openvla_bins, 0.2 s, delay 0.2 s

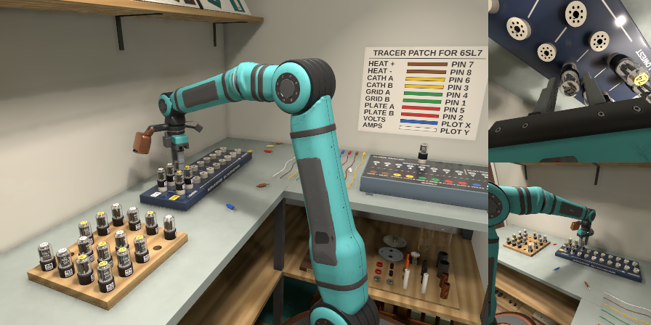R -240 11 1289, 1 95 32, 54 26 -80, 42. Base. Camera 514, -2 -95 -33

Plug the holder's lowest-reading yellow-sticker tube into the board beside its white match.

128 113 123 128 128 128 96 128 128 128
